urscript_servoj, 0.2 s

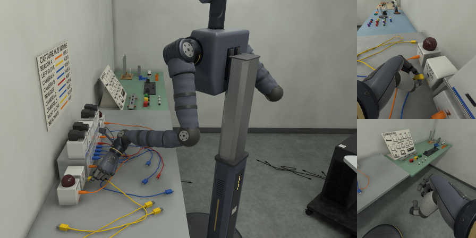R joints -46 13 52 137 70 -67 9, 265 -371 241, 19 49 -85, 93 -37 0, 17, tips 17 24 106, 17 69 108, 6 43 74, -10 40 66, -21 39 60. L joints -28 13 18 101 -33 -75 147, 243 559 41, 45 44 -78, 71 -70 1, 1, tips 16 -33 124, 16 -58 126, 5 -40 64, -10 -38 59, -21 -38 54. Torso joints 909. Base. Camera -666 1125 776, 57 -72 -40, -77 -64 5
servoj([-0.8022, 0.2264, 0.8992, 2.3893, 1.2295, -1.1698, 0.1521]) # right
rq_move(210) # right
set_thumb([0.017, 0.024, 0.106]) # right
set_index([0.017, 0.069, 0.108]) # right
set_middle([0.006, 0.043, 0.074]) # right
set_ring([-0.010, 0.040, 0.066]) # right
set_little([-0.021, 0.039, 0.060]) # right
servoj([-0.4904, 0.2245, 0.3224, 1.7658, -0.5702, -1.3004, 2.5649]) # left
rq_move(252) # left
set_thumb([0.016, -0.033, 0.124]) # left
set_index([0.016, -0.058, 0.126]) # left
set_middle([0.005, -0.040, 0.064]) # left
set_ring([-0.010, -0.038, 0.059]) # left
set_little([-0.021, -0.038, 0.054]) # left
set_torso([0.909])
set_base([0.000, 0.000, 0.0000])

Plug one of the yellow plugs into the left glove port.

rq_move(209) # right
set_thumb([0.016, 0.024, 0.106]) # right
set_index([0.016, 0.070, 0.108]) # right
set_middle([0.007, 0.043, 0.074]) # right
set_ring([-0.010, 0.041, 0.066]) # right
set_little([-0.021, 0.039, 0.059]) # right
servoj([-0.4808, 0.2302, 0.3259, 1.7575, -0.5655, -1.2996, 2.5596]) # left
rq_move(255) # left
set_thumb([0.021, -0.073, 0.103]) # left
set_index([0.025, -0.017, 0.100]) # left
set_ring([-0.010, -0.038, 0.058]) # left
set_little([-0.020, -0.038, 0.054]) # left
